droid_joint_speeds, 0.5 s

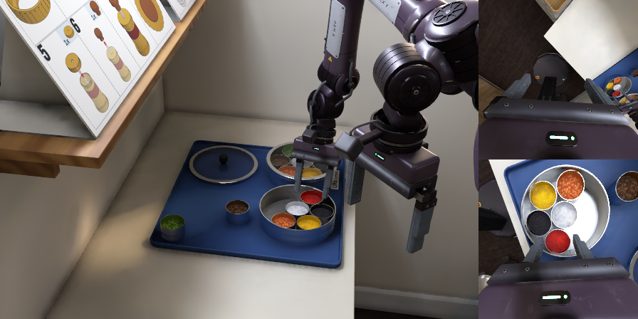R joints -6 114 -93 106 25 20 -123, 114 -538 67, 27 21 -94, 61 -80 0, 58. L joints 156 -3 -123 105 -32 54 -152, 369 -73 397, 0 0 -100, 0 -100 0, 110. Torso joints 758. Base. Camera 880 387 908, -44 -72 -54, -86 52 1

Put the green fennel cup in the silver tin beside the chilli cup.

[0.11, 0.15, 0.40, 0.03, -0.38, -0.05, 0.56, 0.37, 0.00, -0.01, 0.00, -0.01, 0.00, 0.00, 0.00, 0.00, 0.000, 0.000, 0.000, 0.000]
